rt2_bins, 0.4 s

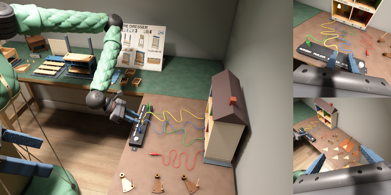R 619 -331 1249, 67 35 -65, 67 -65 34, 110. L 673 176 863, 83 13 -54, 15 -99 -1, 30. Base. Camera 873 -541 1595, -16 76 -63, 98 19 -1

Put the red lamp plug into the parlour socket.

0 128 128 128 128 128 128 0 144 103 144 120 184 125 184 128 128 128
